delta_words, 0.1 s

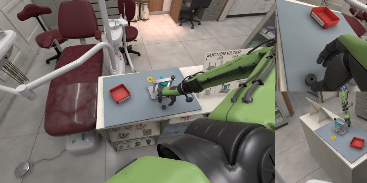R 168 630 375, -4 99 -12, -88 3 48, 41, tips 15 19 125, 24 74 125, 7 76 126, -10 40 66. Base. Camera 704, 0 81 59, 100 0 0

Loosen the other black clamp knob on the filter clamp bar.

R right 2 up 25 near 1 tipaway 0 close 1t500500500i500500500m500498499r500500499 B500500500
